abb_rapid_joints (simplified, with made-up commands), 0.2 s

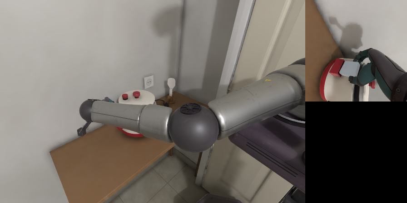R joints -78 98 -80 51 30 56 30, 583 380 960, 16 -67 -72, 99 15 8, 46, tips 15 15 125, 24 75 125, 6 75 125, -10 43 56, -22 42 50. Torso joints 826. Camera -24 537 1401, 72 -45 -53, -54 -84 -1
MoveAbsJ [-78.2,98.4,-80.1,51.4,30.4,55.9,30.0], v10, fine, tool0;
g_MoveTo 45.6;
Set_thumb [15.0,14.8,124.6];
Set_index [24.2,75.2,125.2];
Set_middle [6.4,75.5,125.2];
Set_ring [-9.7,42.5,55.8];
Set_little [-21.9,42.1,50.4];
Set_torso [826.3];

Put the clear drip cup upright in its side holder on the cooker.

MoveAbsJ [-77.9,98.2,-79.1,51.7,31.1,55.1,29.8], v30, fine, tool0;
g_MoveTo 30.8;
Set_thumb [15.7,26.4,122.6];
Set_index [23.6,68.9,124.4];
Set_middle [6.1,69.8,123.9];
Set_ring [-9.8,42.7,55.6];
Set_little [-21.6,42.1,50.3];
